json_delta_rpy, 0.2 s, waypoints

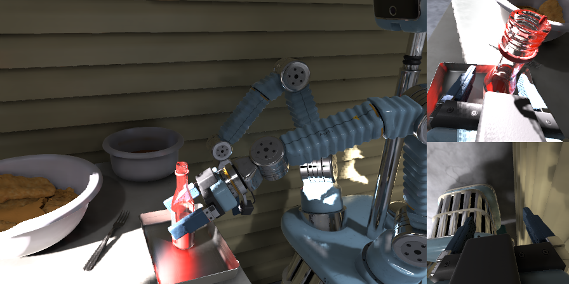R 361 -267 565, -21 1 -98, 0 -100 -1, 94. L 650 113 812, 86 -11 -50, -13 -99 0, 84. Camera 784 690 1206, -32 -87 -37, -94 34 1

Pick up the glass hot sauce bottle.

{"right": {"position": {"x": 0.0, "y": -0.3, "z": 0.0}}, "left": {"position": {"x": 0.0, "y": 0.1, "z": 0.2}}}
